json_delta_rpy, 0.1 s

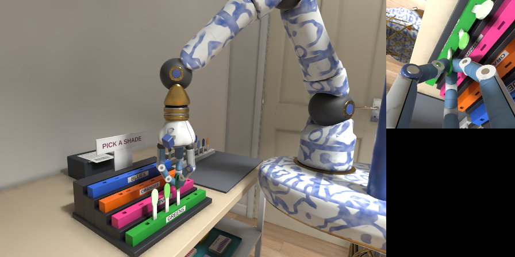R 347 330 99, -4 1 -100, 100 -7 -4, 0, tips 0 -9 146, 6 4 145, -5 5 144. Base. Camera 28 758 325, 53 -83 -18, -84 -55 3

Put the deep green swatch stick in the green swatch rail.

{"arm": {"position": {"x": -0.8, "y": 0.5, "z": -2.0}, "grip": 0.09}}
